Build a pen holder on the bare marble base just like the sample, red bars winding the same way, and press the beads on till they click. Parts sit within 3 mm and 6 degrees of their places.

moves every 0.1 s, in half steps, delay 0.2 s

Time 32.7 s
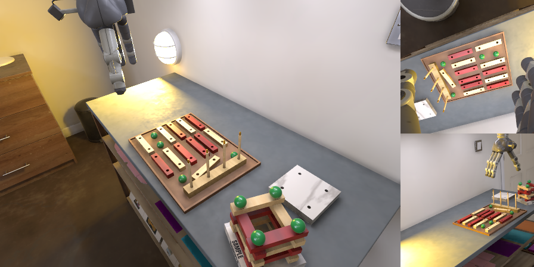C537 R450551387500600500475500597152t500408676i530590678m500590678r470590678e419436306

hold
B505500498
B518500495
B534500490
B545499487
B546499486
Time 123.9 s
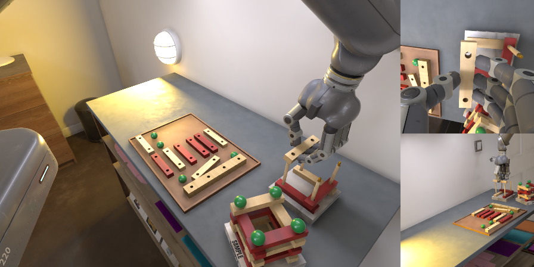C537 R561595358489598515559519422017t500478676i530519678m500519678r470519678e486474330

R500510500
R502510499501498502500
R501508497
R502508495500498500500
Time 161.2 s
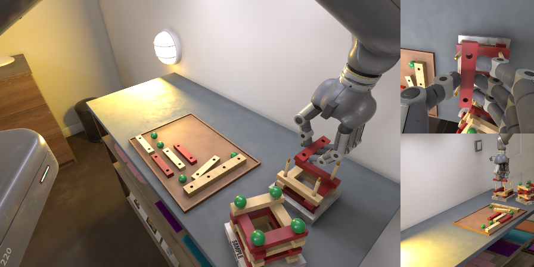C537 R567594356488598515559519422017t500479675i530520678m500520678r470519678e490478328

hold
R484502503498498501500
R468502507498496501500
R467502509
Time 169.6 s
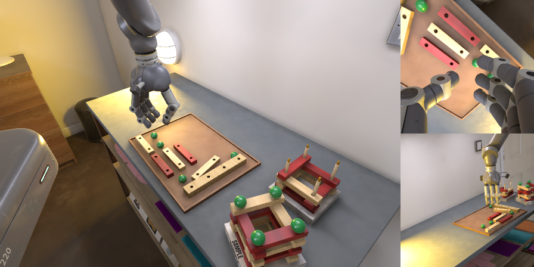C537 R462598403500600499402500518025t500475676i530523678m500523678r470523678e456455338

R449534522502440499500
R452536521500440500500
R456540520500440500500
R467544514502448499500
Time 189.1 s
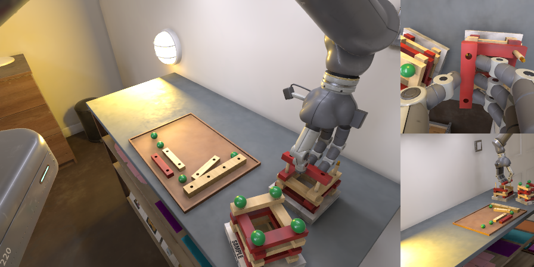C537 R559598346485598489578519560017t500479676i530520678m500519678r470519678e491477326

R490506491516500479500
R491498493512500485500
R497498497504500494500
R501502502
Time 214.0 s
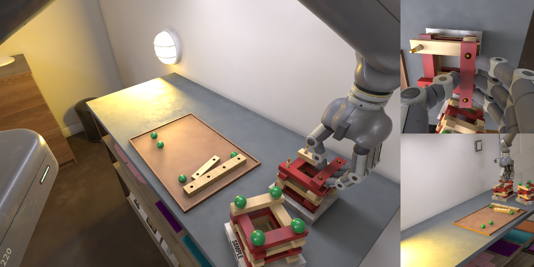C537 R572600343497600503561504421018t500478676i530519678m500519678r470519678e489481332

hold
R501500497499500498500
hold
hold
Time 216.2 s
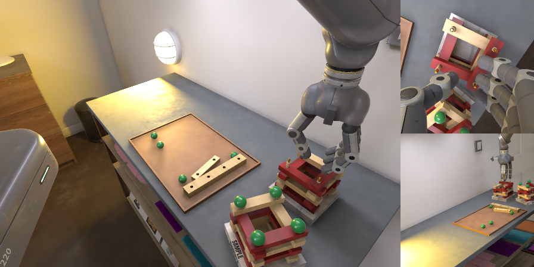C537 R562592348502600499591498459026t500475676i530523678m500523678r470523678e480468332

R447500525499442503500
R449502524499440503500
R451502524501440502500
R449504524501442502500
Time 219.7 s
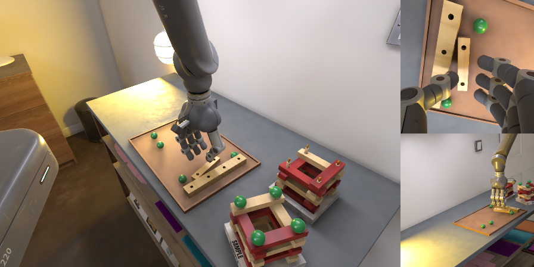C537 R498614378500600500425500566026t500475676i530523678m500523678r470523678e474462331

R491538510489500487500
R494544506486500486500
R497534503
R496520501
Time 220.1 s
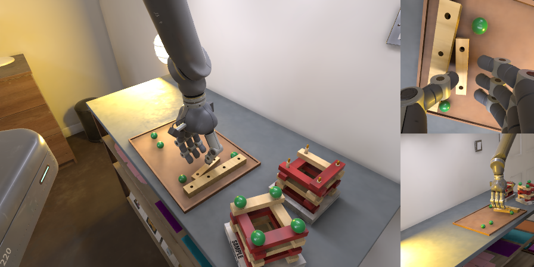C537 R497621380507600493425510565026t500475676i530523678m500523678r470523678e467467343

R494508502499500498500
R488502508
R484502514
R488500513
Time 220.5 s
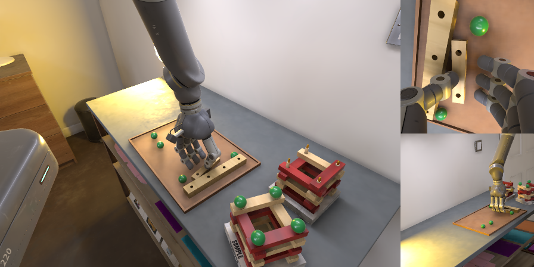C537 R496624380510599491425514565026t500474676i530523678m500523678r470523678e465469346

R494494506503500503500t500501500
R500488500506500506500
R513492489510500509500
R521500480510500511500
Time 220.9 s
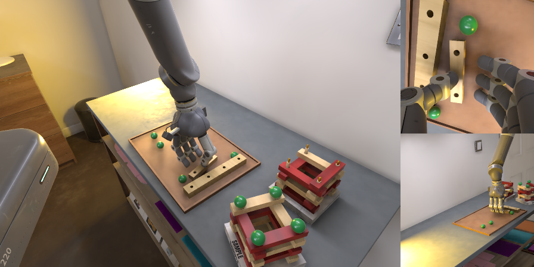C537 R494624383509599492425512565026t500474676i530523678m500523678r470523678e466468345

R516510484508500512500
R506516494508500510500
R502516499
R502512499
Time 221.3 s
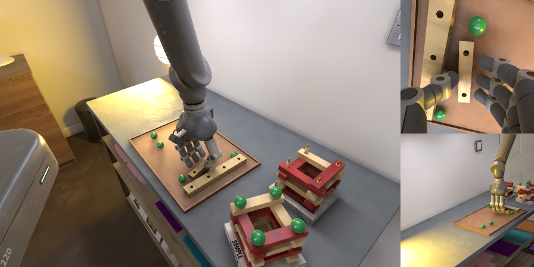C537 R497624380501600498425502566025t500475676i530523678m500523678r470523678e476469337

hold
R500502500
hold
hold
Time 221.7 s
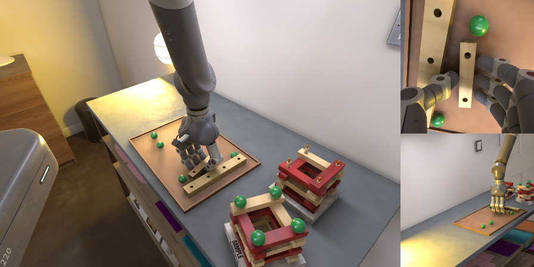C537 R497627380500600500425500566025t500475676i530523678m500523678r470523678e477470337

Rt500505500i500495500m500495500r500495500
hold
Rt500505500i500495500m500495500r500495500
Rt500501500i500499500m500499500r500499500
Rt500505498i500498499m500497499r500498499
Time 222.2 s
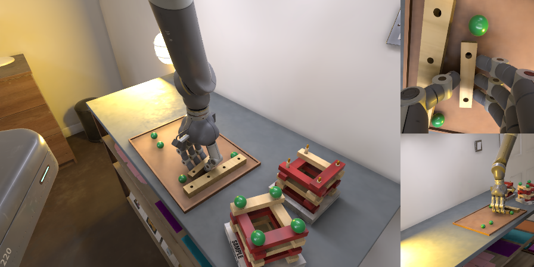C537 R497627380500600500425500566019t500477677i530520678m500520679r470520678e477470337

Rt500510496i500496498m500495498r500496498
Rt500513495i500494498m500494498r500494498
Rm500494498
R499492498i500494498m500493498r500494498
R499478498e493482492
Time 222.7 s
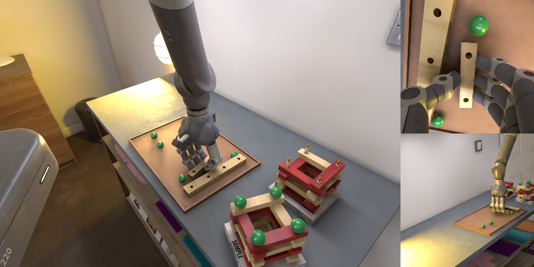C537 R497627380500600500425500566017t500479676i530520678m500520678r470520678e477470337

R506460498e488472485
R518448496499502498500
R536444489497506497500
R561444481494508496500
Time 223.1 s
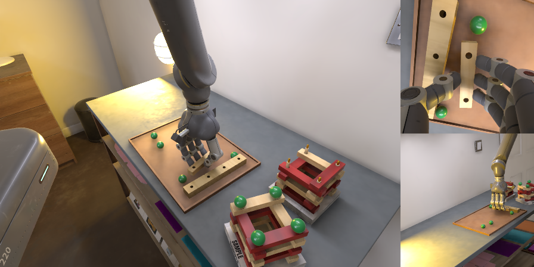C537 R499619379501600500425501566017t500479676i530520678m500519678r470520678e474465334

R579448476494508496500
R586454474494508494500
R587460471494510494500
R588464473494510494500
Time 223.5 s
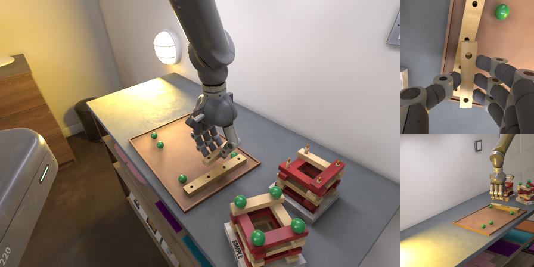C537 R515607374505600496429506571017t500479676i530520678m500519678r470520678e475461328

R590466472494508494500
R590468472494508494500
R590468472494510494500
R588470473494510494500
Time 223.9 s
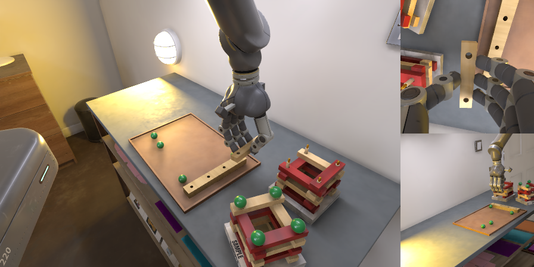C537 R534600368508599491435512575017t500479676i530520678m500519678r470520678e479462325

R577476477494508496500
R555484483495506498500
R535490490
R513496495
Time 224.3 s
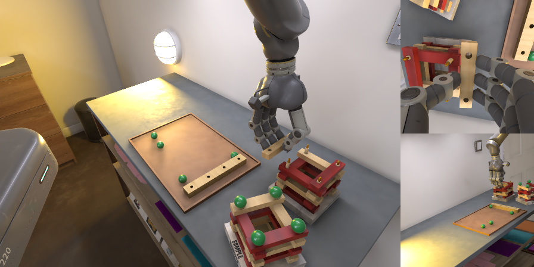C537 R551594363510598486440517578017t500479676i530520678m500519678r470520678e483465324

R502498499499500498500
hold
R498500501499500498500
hold
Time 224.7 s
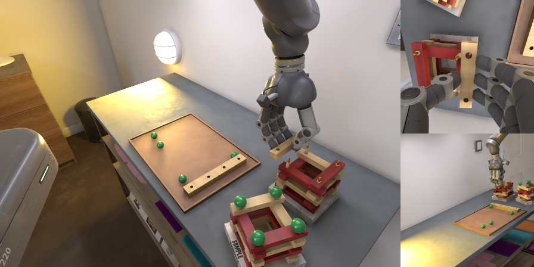C537 R553594362511598485441518578017t500479676i530520678m500519678r470520678e483466324

hold
R516500497
R528500494
R529502492
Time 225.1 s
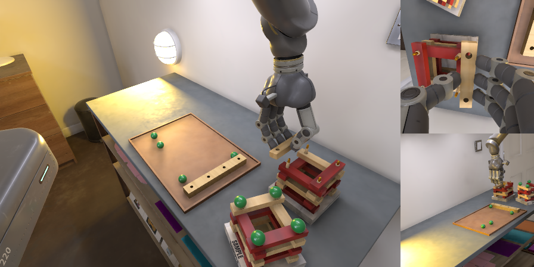C537 R554594362511598485441519578017t500479676i530520678m500519678r470520678e484466324

R523502492
R513504493
R507504495
R503508497
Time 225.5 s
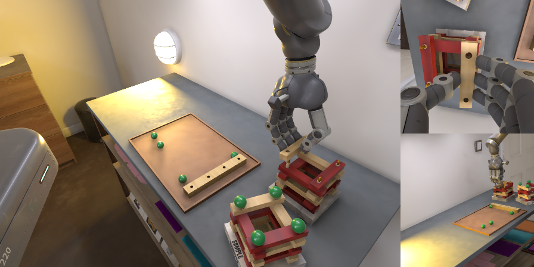C537 R559594361511598485441519578017t500479676i530520678m500519678r470520678e486469323

R501510497
R498510501
R497512503502500499500
R497512503
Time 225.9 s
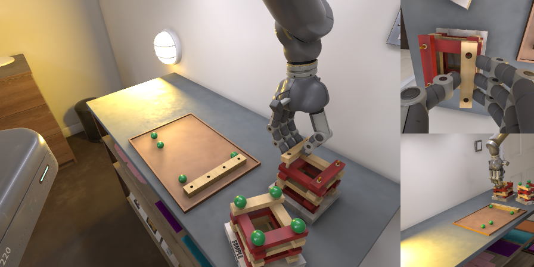C537 R559596360511598485441519578017t500479676i530520678m500519678r470520678e487470324

R500512500503500501500
R504510494512498509500
R507508489520500514500
R507502489515500512500
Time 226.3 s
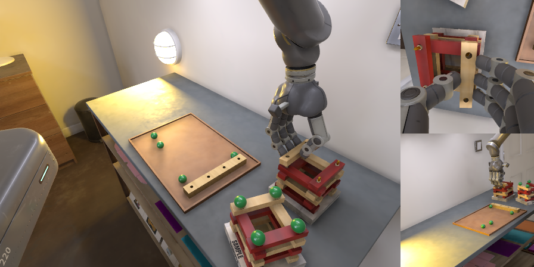C537 R559599361509599489440514579017t500479676i530520678m500519678r470520678e489471321

hold
hold
hold
hold
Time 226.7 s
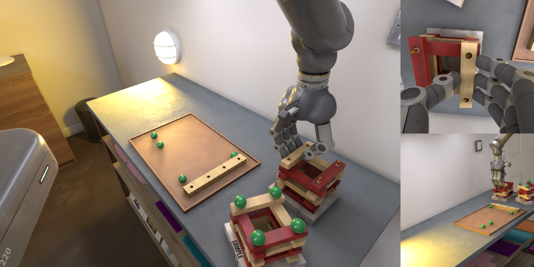C537 R560599360504600495439506579017t500479676i530520678m500519678r470520678e492472316

R503510497508500506500
R501520497512500511500
R502516495509502507500
hold
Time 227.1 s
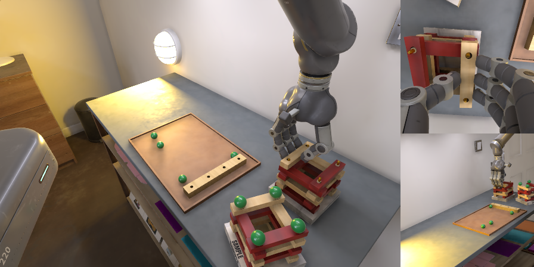C537 R560602359500600500439500579017t500479676i530520678m500519678r470520678e495474313

hold
hold
hold
hold
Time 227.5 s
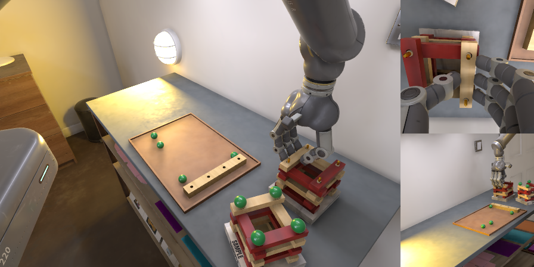C537 R560602359499600502440498580017t500479676i530520678m500519678r470520678e496474313

Rt500505498i500497499m500496499r500497499
Rt500501500i500499500m500499500r500499500
Rt500499500i500502500m500502500r500502500
Rt500498500i500503500m500503500r500503500
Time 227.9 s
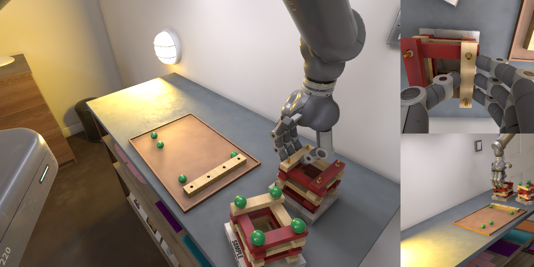C537 R560602359499600502440498580018t500478676i530520678m500520679r470520678e496474312

Rt500496500i500504500m500504500r500504500
hold
Rm500503500
hold
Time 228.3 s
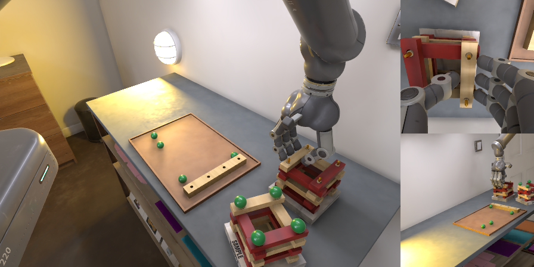C537 R560602359499600502440498580026t500475676i530524678m500524679r470524678e496474312

R500490500m500501500
R500474500
R493464505
R481464511
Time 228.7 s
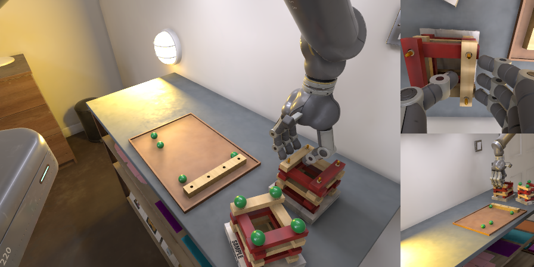C537 R560600359499600502440498580028t500474676i530524678m500525679r470524678e495473312

R459474523
R433486539e464468523
R414498551
R409506553
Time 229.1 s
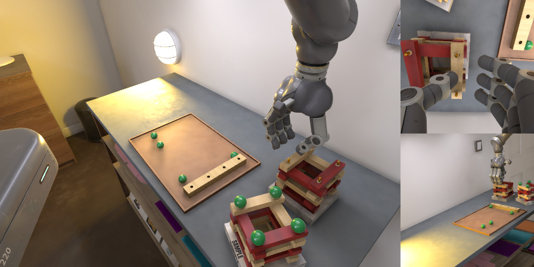C537 R551594364499600502440498580028t500474676i530524678m500525679r470524678e489466314

R408512552
R408514552
R407514554
R409516553501498502500
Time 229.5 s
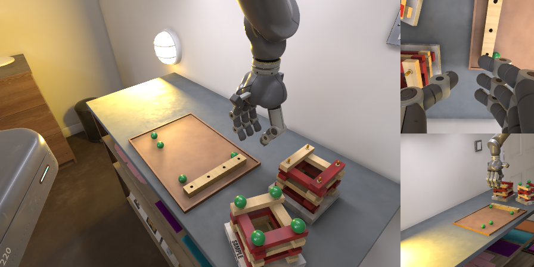C537 R531596376499600502440498580028t500474676i530524678m500525679r470524678e481461321

R410518551
R410518553
R409518553
R406520552
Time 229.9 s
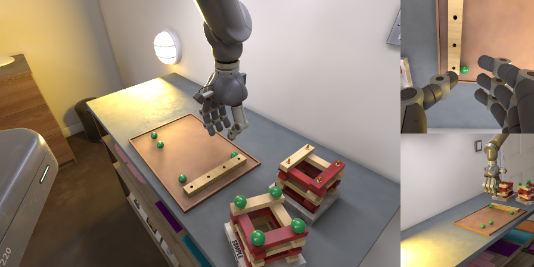C537 R511600388499600502439498579028t500474676i530524678m500525679r470524678e474460329

R408522552
R410522553
R409522553503500501500
R410520551
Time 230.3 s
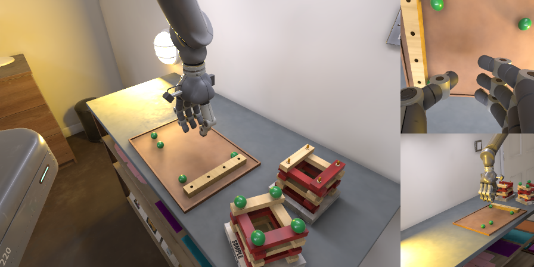C537 R490605400499600502439498579028t500474676i530524678m500525679r470524678e466461338

R410520551
R408522552
R410524551e451520547
R412524552
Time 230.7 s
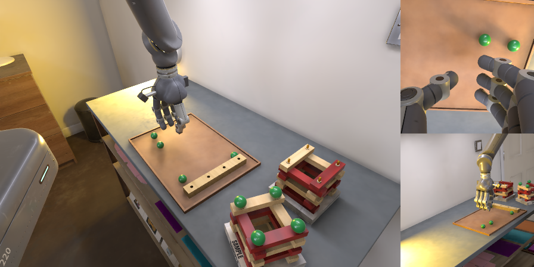C537 R470610411498600502439497579028t500474676i530524678m500525679r470524678e457465348

R422520544
R442514533
R466508518
R488502508
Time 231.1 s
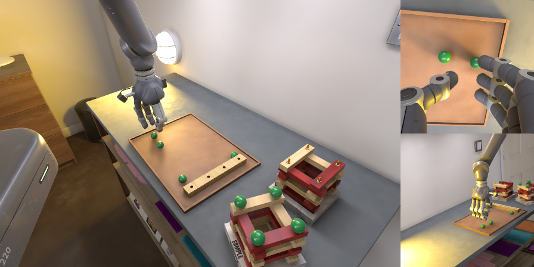C537 R453614421498600502439497579028t500474676i530524678m500525679r470524678e448469356

hold
hold
hold
R499500498
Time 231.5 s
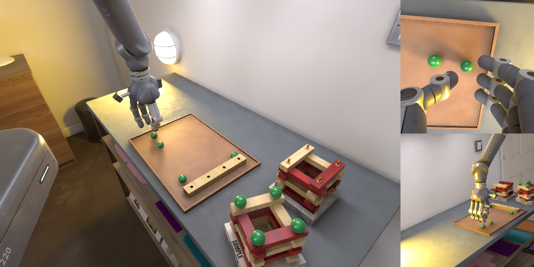C537 R452615422498600503439497579028t500474676i530524678m500525679r470524678e447470357

hold
R500506500
R500518500
R500534500
R500546500
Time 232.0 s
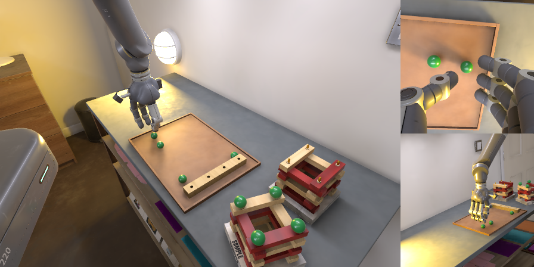C537 R451616422498600503439497579028t500474676i530524678m500525679r470524678e447471358

R502546499
R501536497
R500520500
hold
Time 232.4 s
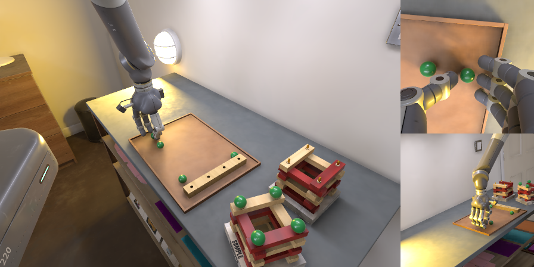C537 R452626422498600502439497579028t500474676i530524678m500525679r470524678e448477362

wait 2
Rt500505500i500495500m500494500r500495500
hold
Rt500505500i500495500m500494499r500495500
Rt500503499i500499500m500498499r500500499
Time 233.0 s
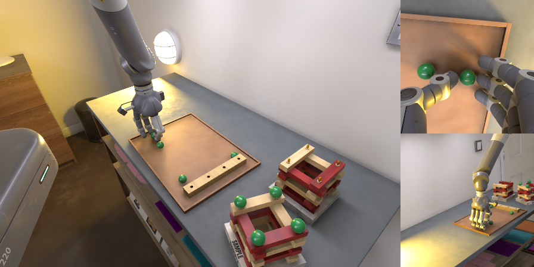C537 R452627422498600503439497579024t500475676i530522678m500523679r470522678e448478362

Rt500505498i500499499m500497498r500499499
Rt500508497i500498499m500495498r500499499
R497492499t500507497
R499474498i500498499m500493498r500497499
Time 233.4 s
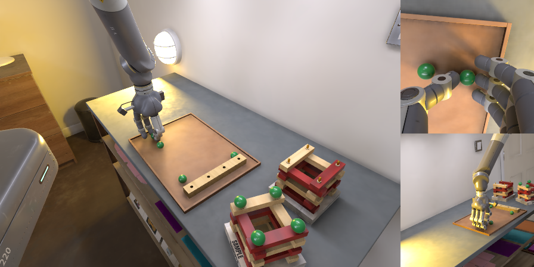C537 R452627422498600503439497579022t500477676i530519678m500522679r470520677e448478362

R508460497
R516456492t500505499m500492498r500498500
R537458478501500502500
R563460463
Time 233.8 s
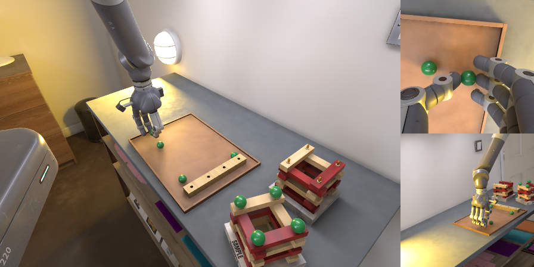C537 R452621422498600503439497579021t500479675i530517677m500523679r470517677e448472358

R583462454
R588466450
R590472449501500502500
R592474448
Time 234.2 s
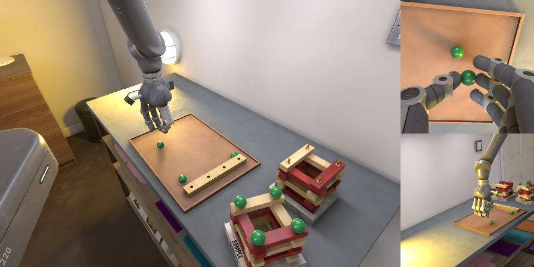C537 R467612413498600504439496579021t500479675i530517677m500523679r470517677e458465348

R591476447
R590476447
R592478448500502500500
R594478448e533492456
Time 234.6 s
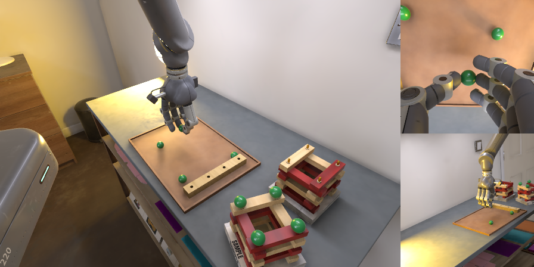C537 R487606402497600504439495579021t500479675i530517677m500523679r470516677e468462337

R592478448501500502500e533496456
R590480449
R594480448t500506498i500499500m500491497
R593482446500500500500
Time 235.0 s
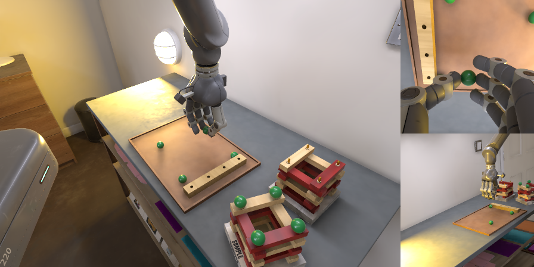C537 R507601390496600505440494579021t500479675i530517677m500523679r470516677e476461327

R591482447502500499500
R591482447
R594482448
R592482448501500502500
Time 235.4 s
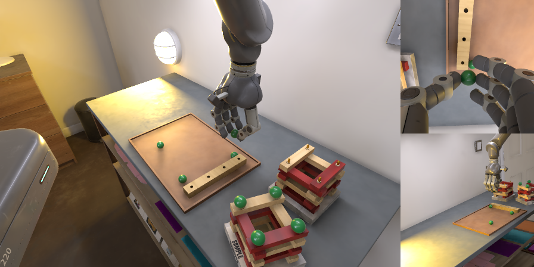C537 R528597379496600506439493579021t500479675i530516677m500523679r470516677e483462318

R591484447
R593484446
R592484448
R592484448502502499500
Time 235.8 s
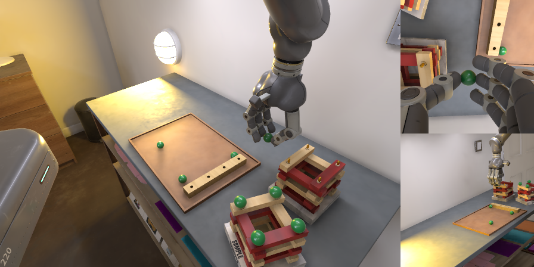C537 R549593367495600506439492579021t500479675i530516677m500523679r470516677e491467310

R592484448
R591484447
R581488454500500500500
R560492466
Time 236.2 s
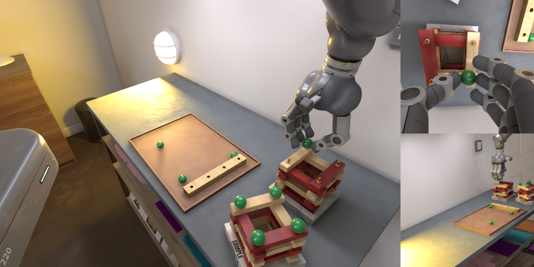C537 R569589355495600507440491579021t500479675i530516677m500523679r470516677e499475305

R535494479
hold
R502500499
hold
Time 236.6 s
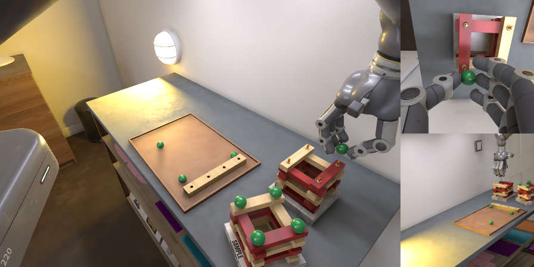C537 R580588349494600507440491579021t500479675i530516677m500523679r470516677e502481304

hold
hold
hold
R500512500
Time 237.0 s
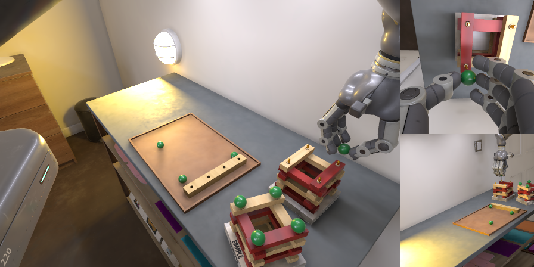C537 R580588349494600507440491579021t500479675i530516677m500523679r470516677e502481304

R500524500
R500528500
R502524499
R500518500502500499500
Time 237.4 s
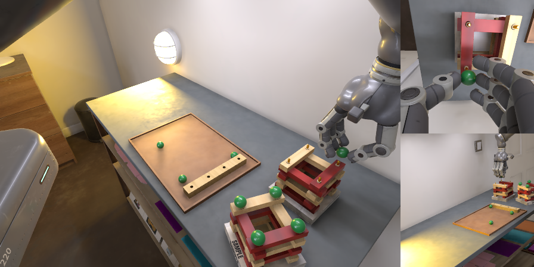C537 R580592349494600507440491580021t500479675i530516677m500523679r470516677e503483304

R500512500
R500510500
R500510500
R500510500
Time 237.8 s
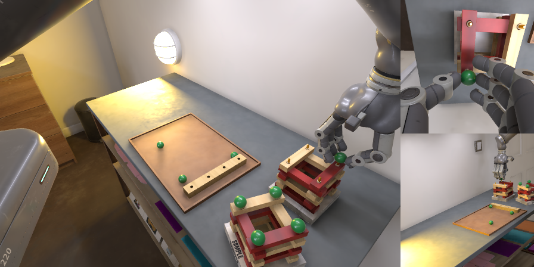C537 R581595349494600508440490579021t500479675i530516677m500523679r470516677e504485304

R499508498
hold
hold
R500500500
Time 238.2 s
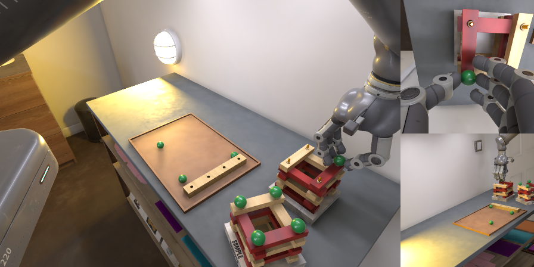C537 R581597349495600508440490579021t500479675i530516677m500523679r470516677e505485304

hold
Rt500504499m500493498
Rt500501500m500497499
Rt500499500i500501500m500501500r500501500
Rt500498500i500503500m500502500r500503500
